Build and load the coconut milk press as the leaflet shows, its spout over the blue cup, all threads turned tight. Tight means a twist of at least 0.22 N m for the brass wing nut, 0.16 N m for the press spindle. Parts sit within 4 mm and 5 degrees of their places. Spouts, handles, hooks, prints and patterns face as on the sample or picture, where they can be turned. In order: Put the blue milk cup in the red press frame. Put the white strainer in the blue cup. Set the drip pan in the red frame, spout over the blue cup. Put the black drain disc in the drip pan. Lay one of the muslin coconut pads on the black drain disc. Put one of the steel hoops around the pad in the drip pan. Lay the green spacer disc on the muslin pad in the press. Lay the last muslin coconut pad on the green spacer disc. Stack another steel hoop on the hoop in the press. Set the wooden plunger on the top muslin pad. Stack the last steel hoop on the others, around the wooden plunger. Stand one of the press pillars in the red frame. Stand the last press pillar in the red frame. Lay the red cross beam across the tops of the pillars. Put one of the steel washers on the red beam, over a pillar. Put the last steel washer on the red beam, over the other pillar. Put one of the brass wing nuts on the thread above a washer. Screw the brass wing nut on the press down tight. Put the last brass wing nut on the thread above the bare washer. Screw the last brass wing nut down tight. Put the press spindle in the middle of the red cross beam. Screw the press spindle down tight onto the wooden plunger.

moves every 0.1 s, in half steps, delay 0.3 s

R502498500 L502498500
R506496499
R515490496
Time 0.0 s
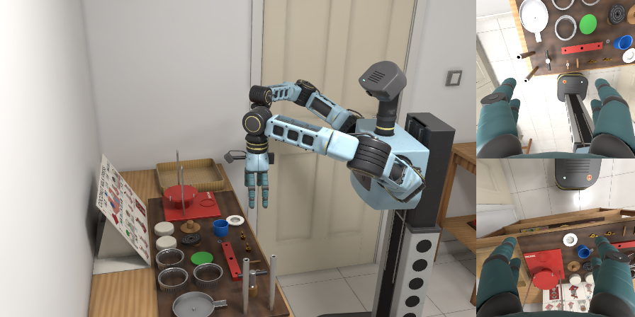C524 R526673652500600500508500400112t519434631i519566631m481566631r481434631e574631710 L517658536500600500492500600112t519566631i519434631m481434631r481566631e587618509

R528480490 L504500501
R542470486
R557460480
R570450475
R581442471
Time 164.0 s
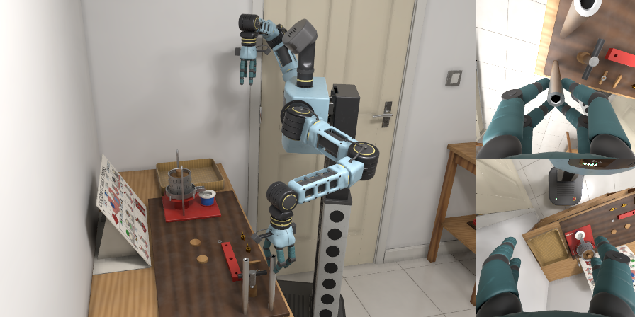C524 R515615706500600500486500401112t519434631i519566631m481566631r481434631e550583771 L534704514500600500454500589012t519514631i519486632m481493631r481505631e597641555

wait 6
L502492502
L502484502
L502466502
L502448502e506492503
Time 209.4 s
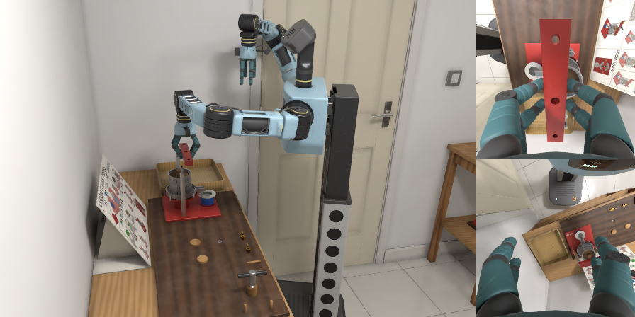C524 R515615707500600500486500401112t519434631i519566631m481566631r481434631e550583771 L452679657500600500402500478025t519520630i519479631m481479631r481521631e489622590

L485498506
L492496503
Lt500477490
L500494500
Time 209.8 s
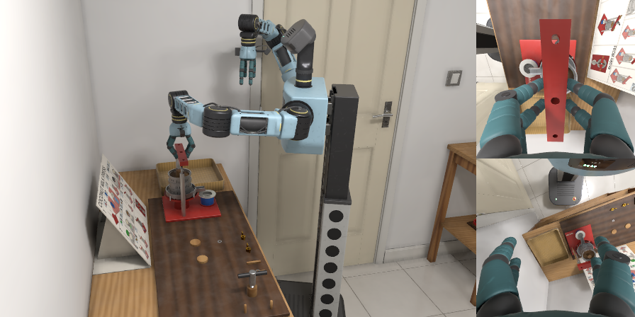C524 R515615707500600500486500401112t519434631i519566631m481566631r481434631e550583771 L448680658500600500402500478025t519520630i519479631m481479631r481521631e488623593

L502494500500500502500
hold
hold
hold
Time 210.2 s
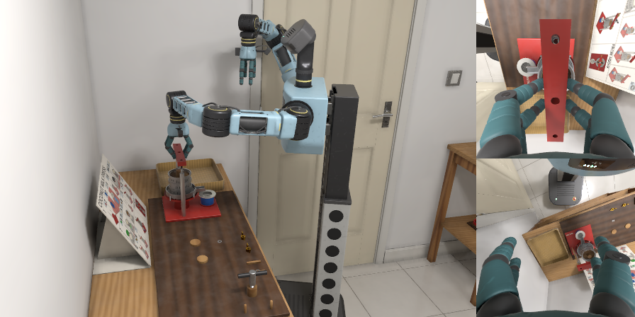C524 R515615707500600500486500401112t519434631i519566631m481566631r481434631e550583771 L447680659500600500402500478025t519520630i519479631m481479631r481521631e488623594

L504494499
L504496499
L504498499
L504500499
L502500498
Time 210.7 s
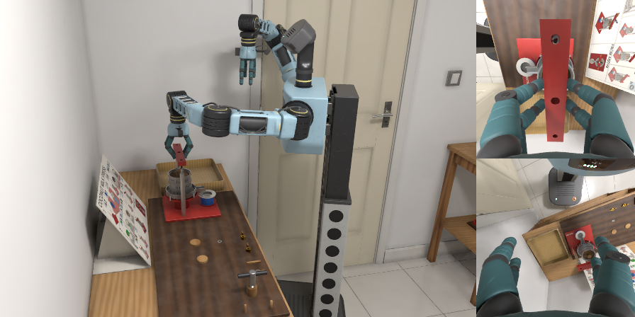C524 R515615707500600500486500401112t519434631i519566631m481566631r481434631e550583771 L447680659499600499402499478025t519520630i519479631m481479631r481521631e488623594

L502500498
L502502498
L504504499
L504506499
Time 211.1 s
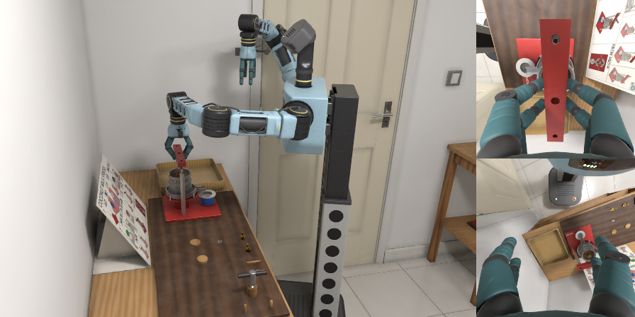C524 R515615707500600500486500401112t519434631i519566631m481566631r481434631e550583771 L447681659499600499402499478025t519520630i519479631m481479631r481521631e488624594

L504506499
L504508501
L504508501
L502508498
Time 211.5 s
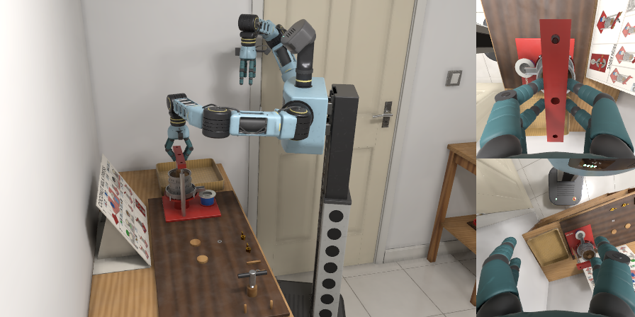C524 R515615707500600500486500401112t519434631i519566631m481566631r481434631e550583771 L447683659499600499402499478025t519520630i519479631m481479631r481521631e488625594

L502506498
L502506498
L504506499
L504506499
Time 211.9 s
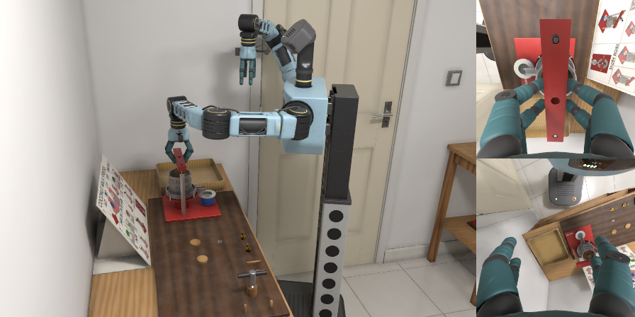C524 R515615707500600500486500401112t519434631i519566631m481566631r481434631e550583771 L447686659499600499402499478025t519520630i519479631m481479631r481521631e488626594

L504508499
L502508498
L502506498
L504502499
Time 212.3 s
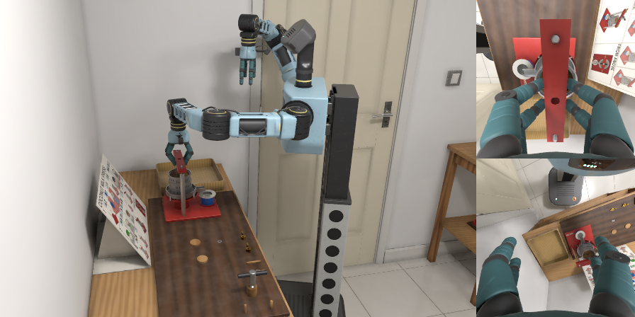C524 R515615707500600500486500401112t519434631i519566631m481566631r481434631e550583771 L447688659499600499402499478025t519520630i519479631m481479631r481521631e488627594

hold
hold
hold
L502502500t500481493i500534482m500534482r500467483
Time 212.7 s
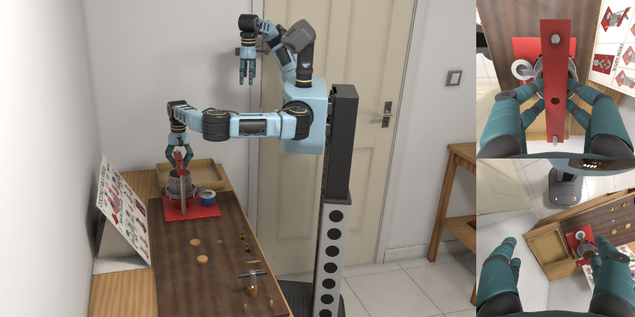C524 R515615707500600500486500401112t519434631i519566631m481566631r481434631e550583771 L447689659499600500402499478025t519520630i519479631m481479631r481521631e488627594

Lt500488497i500523491m500528489r500478491
Lt500504503i500504502m500504502r500497502
Lt500528504i500473504m500472504r500528504
L502502498t500538502i500461502m500461502r500539502
Lt500535499i500462499m500462499r500536499
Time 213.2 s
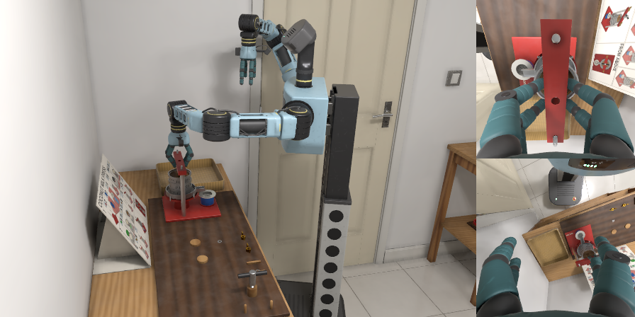C524 R515615707500600500486500401112t519434631i519566631m481566631r481434631e550583771 L447689659499600500402499478028t519524632i519479632m481479632r481523632e488627594

Lt500520496i500474496m500474496r500525496
Lt500511496i500485496m500485496r500514496
Lt500506498
L505496497t500498499i500503499m500503499r500497499
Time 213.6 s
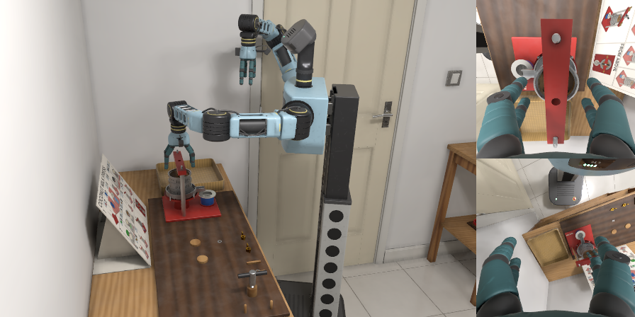C524 R515615707500600500486500401112t519434631i519566631m481566631r481434631e550583771 L447690659499600499402499478101t519560633i519443633m481443633r481558633e488628594

L512484486t500488500i500511500m500511500r500489500
L522470471
L542450447t500488500i500511500m500511500r500489500e520470440
L557438425t500489499i500510499m500510499r500490499
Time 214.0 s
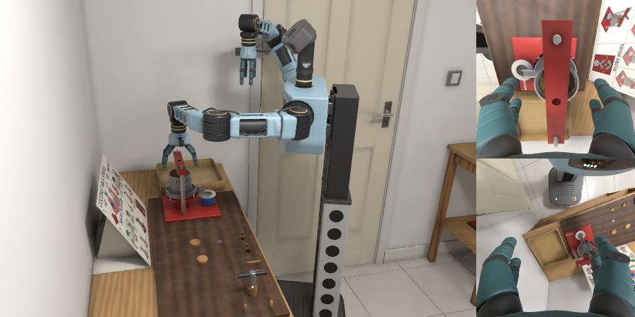C524 R515615707500600500486500401112t519434631i519566631m481566631r481434631e550583771 L447689658499600499402499478104t519560631i519440632m481440632r481560632e488627593

L571434407t500488494i500510497m500510497r500490497
L579444398t500488488i500511492m500511492r500489492
L576474401t500484482i500514485m500514485r500486485
L571508411t500486485i500516483m500516483r500484483
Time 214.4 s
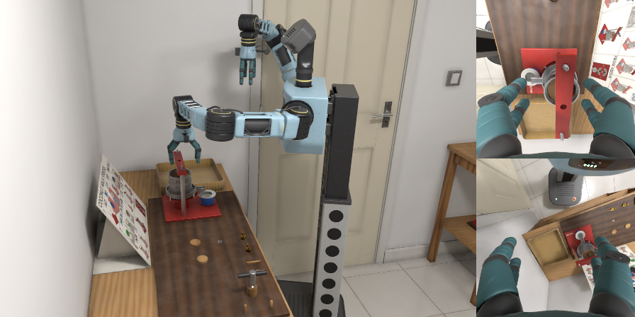C524 R515615707500600500486500401112t519434631i519566631m481566631r481434631e550583771 L456679646498600500402498478076t519545630i519453631m481453631r481547631e493622579

L562554420t500489489i500513486m500513486r500487486
L556590429t500491494i500510490m500509490r500490490
L551616436t500497498i500508494m500508494r500491494
L548626444500500498500t500497499i500507497m500507497
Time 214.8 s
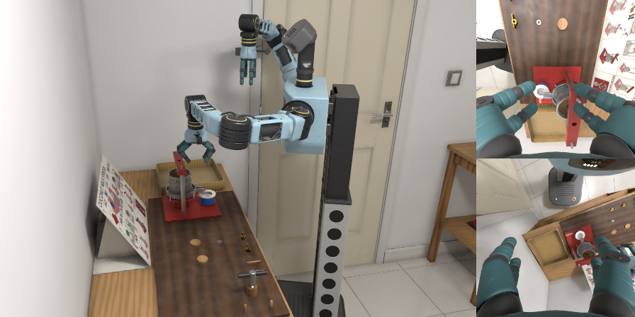C524 R515615706500600500486500401112t519434631i519566631m481566631r481434631e550583771 L468679629498600500402498478041t519528612i519470615m481470615r481530615e505623562

L546630446t500498499i500502498m500503498r500498498
L544632447500500498500i500503499m500503499r500498499e538532473
L544632447t500498499i500503498m500503498r500497498
L542630447t500500501i500501500m500501500r500499500
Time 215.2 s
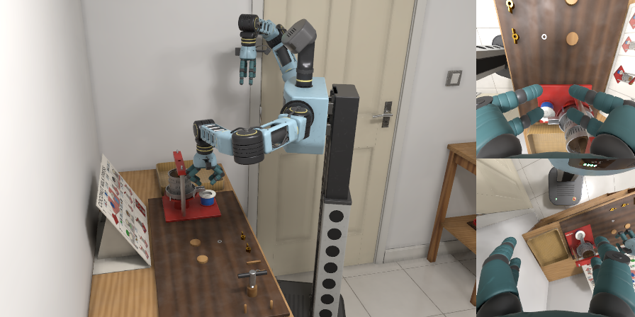C524 R515615706500600500486500401112t519434631i519566631m481566631r481434631e550583771 L476701618499600500402499478029t519523609i519478610m481478610r481522609e514632553

L541624451t500498500i500503499m500503499r500497499
L536614457t500500501i500500501m500500501r500500501
L529592466
L521566477
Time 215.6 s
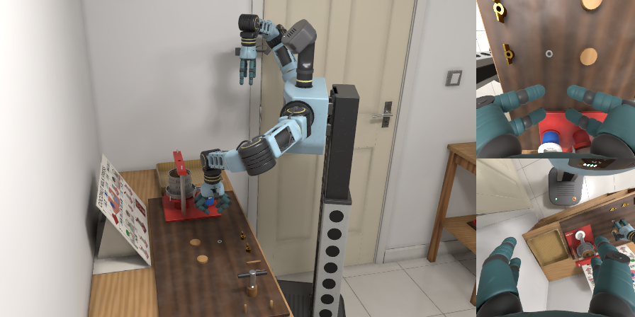C524 R515615706500600500486500401112t519434631i519566631m481566631r481434631e550583771 L483725609500600500402500478026t519521609i519479609m481479609r481521609e519637550

L512536487i500499500m500499500
hold
L502502500
hold
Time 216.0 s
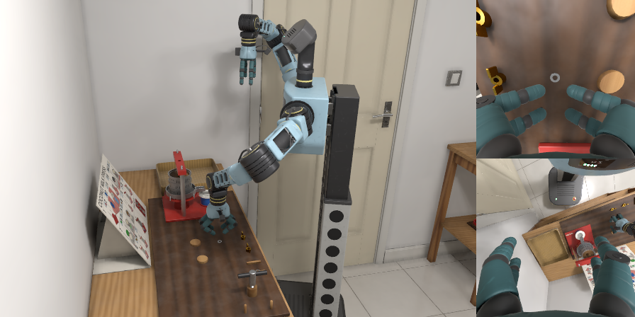C524 R515615706500600500486500401112t519434631i519566631m481566631r481434631e550583771 L487740603500600500402500478026t519521610i519479609m481479609r481521609e521641550

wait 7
L502500502
hold
hold
hold
L500500500
L500504500
L502508502
L502508502
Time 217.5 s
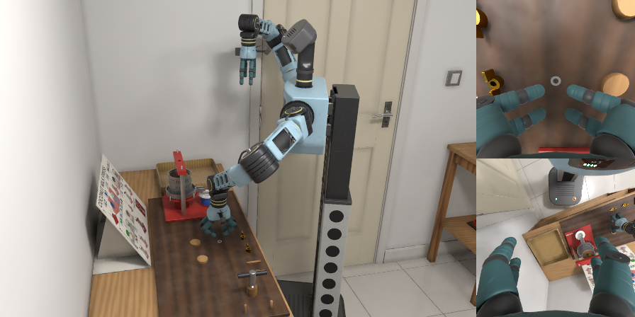C524 R515615706500600500486500401112t519434631i519566631m481566631r481434631e550583771 L487740604500600500402500478026t519521610i519479609m481479609r481521609e520641550

L502508502
L502508502
L502510502
L502510500
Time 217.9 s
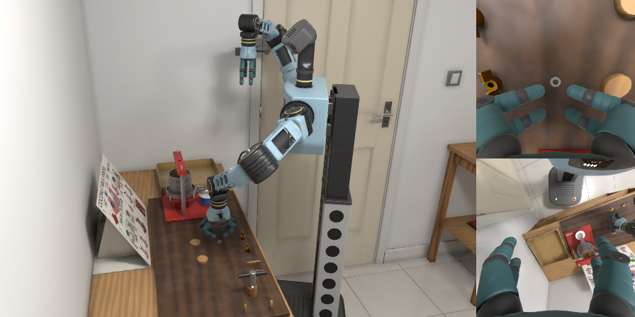C524 R515615706500600500486500401112t519434631i519566631m481566631r481434631e550583771 L487741604500600500402500478026t519521610i519479609m481479609r481521609e520642551

L502512500
L502512500
L502512500
L502512500e491502507
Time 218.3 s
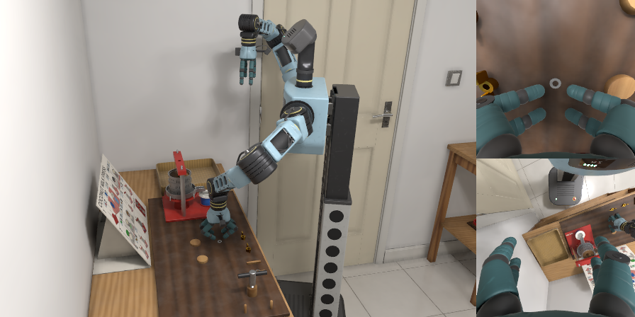C524 R515615706500600500486500401112t519434631i519566631m481566631r481434631e550583771 L487743604500600500402500478026t519521610i519479609m481479609r481521609e519643551

L502508500e489496507
L502498500e500500500
Le504506499
hold
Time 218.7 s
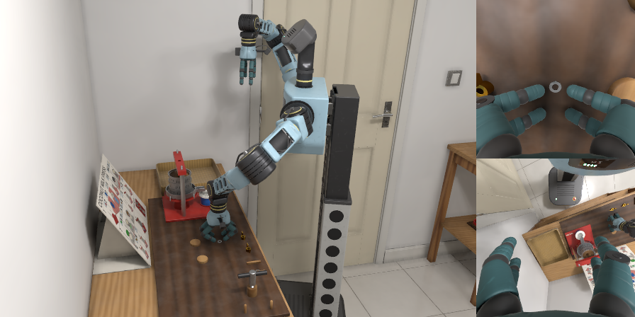C524 R515615706500600500486500401112t519434631i519566631m481566631r481434631e550583771 L487745604500600500402500478026t519521609i519479609m481479609r481521609e518643552

hold
hold
hold
Lt500495500i500505500m500505500r500495500
